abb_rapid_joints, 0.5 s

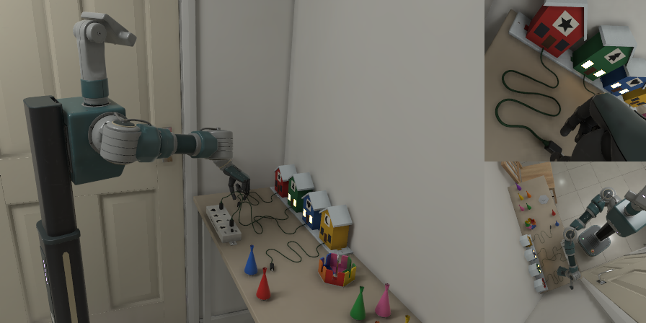R joints 78 -4 -109 59 -125 87 -72, 605 63 37, -10 -13 -99, 79 -61 0, 13, tips 15 27 125, 15 67 126, 7 44 74, -10 40 66, -21 39 59. Torso joints 710. Base. Camera -304 -1276 829, 53 77 -37, 83 -56 3
MoveAbsJ [77.9,-4.0,-109.3,59.4,-125.3,87.2,-71.8], vmax, fine, tool0;
g_MoveTo 12.6;
Set_thumb [15.3,27.4,124.5];
Set_index [15.4,66.5,125.7];
Set_middle [6.7,43.6,73.6];
Set_ring [-10.0,40.4,65.8];
Set_little [-21.1,39.4,59.4];
Set_torso [710.2];
Set_base [0.0,0.0,0.0];

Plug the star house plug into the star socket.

MoveAbsJ [72.9,-4.0,-105.5,56.6,-131.6,86.6,-73.0], vmax, fine, tool0;
g_MoveTo 12.7;
Set_thumb [15.1,27.5,124.5];
Set_index [15.3,66.3,125.6];
Set_middle [6.6,43.8,73.5];
Set_ring [-9.7,40.8,65.1];
Set_little [-21.3,39.3,58.9];
Set_torso [709.2];
